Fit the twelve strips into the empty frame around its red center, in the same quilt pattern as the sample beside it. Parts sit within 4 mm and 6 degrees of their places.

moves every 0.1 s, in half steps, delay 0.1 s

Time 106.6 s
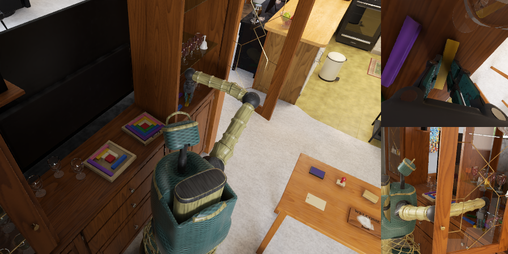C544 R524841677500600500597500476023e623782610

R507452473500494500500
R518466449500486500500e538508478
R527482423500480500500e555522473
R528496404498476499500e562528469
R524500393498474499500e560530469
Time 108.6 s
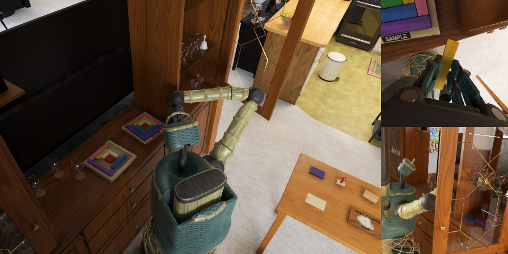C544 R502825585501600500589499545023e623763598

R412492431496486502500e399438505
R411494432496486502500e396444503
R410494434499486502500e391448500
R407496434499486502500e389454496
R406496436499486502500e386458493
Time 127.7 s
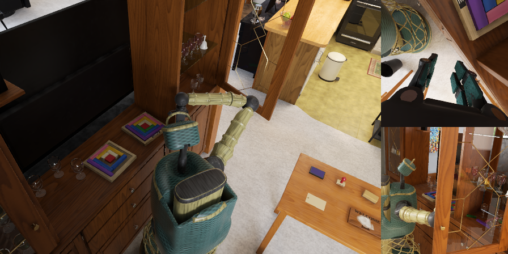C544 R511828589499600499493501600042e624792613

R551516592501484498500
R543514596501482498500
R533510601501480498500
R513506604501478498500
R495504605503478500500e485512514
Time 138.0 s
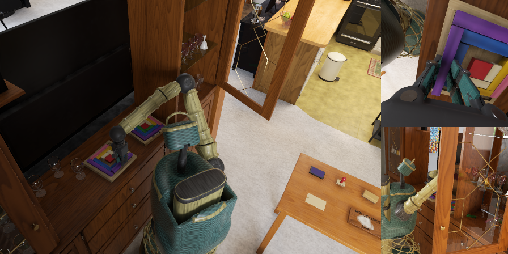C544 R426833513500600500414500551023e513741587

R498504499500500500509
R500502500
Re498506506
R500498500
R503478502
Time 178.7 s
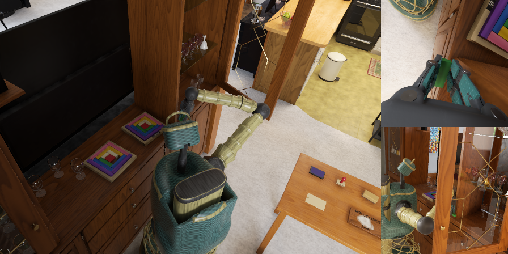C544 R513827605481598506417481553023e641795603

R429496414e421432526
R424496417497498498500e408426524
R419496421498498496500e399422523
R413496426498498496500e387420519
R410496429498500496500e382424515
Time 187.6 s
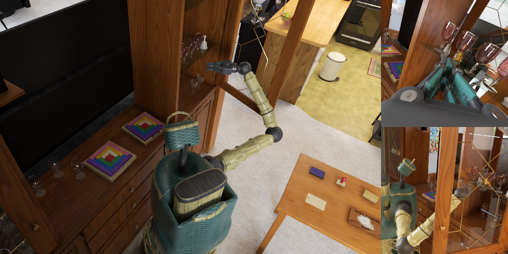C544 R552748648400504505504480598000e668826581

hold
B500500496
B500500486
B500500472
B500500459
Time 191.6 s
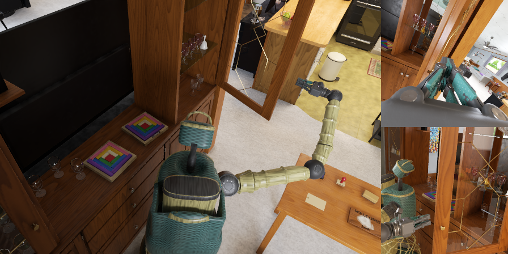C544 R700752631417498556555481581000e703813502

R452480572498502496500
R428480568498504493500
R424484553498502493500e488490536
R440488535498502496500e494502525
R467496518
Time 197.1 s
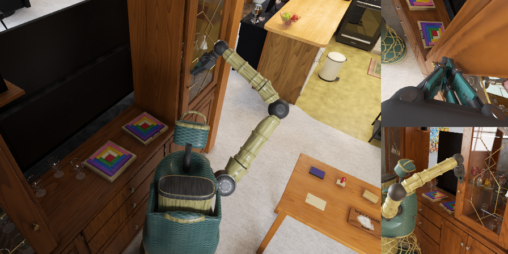C544 R527744624440580503467472590000e646748552

R483498510501498498500
R490500507500498497500
R510500493
R533500479e531512485
R556492467
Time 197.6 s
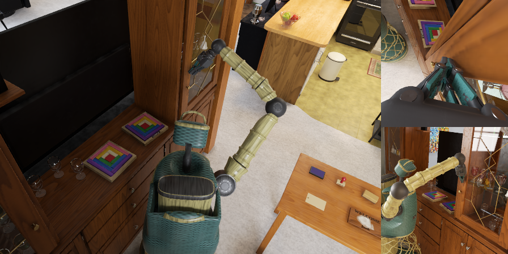C544 R526744624441581502465473590000e642747553

R570486459502500501540
R572482453500500500540
R572480453500500500540
R560484462498498499540
R543488475498498499531
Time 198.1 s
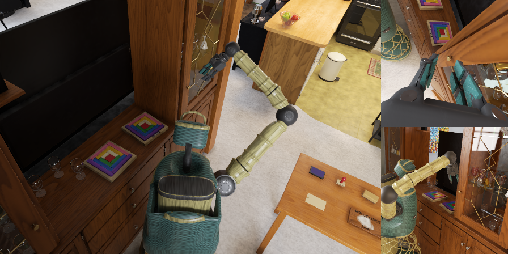C544 R545740613441580503466472590047e656751543

R518494489
R502498497
hold
hold
hold
hold
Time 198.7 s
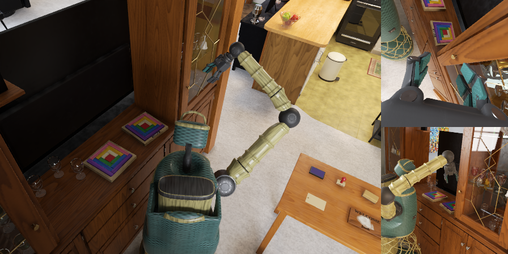C544 R549739610441581502465473590070e660752540

R501500498
R504500498
R504500498
hold
hold
hold
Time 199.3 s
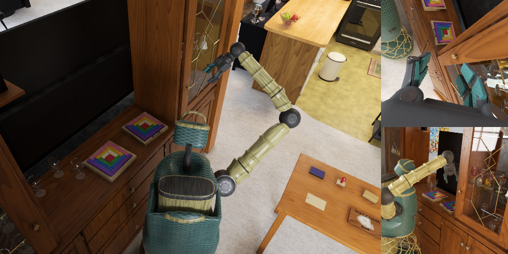C544 R550739610441581502465473590070e660752540

hold
hold
hold
hold
hold
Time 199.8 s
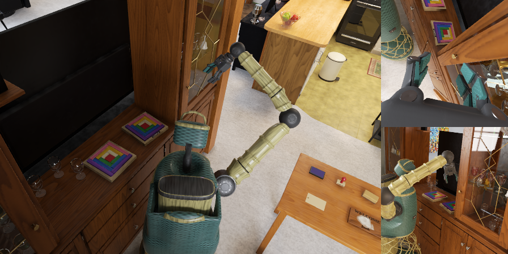C544 R550739610441581502465473590070e660752540

hold
hold
hold
hold
hold
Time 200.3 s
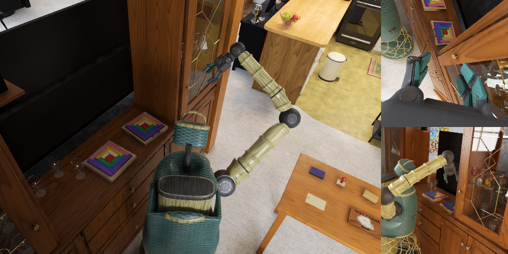C544 R550739610441581502465473590070e660752540

done
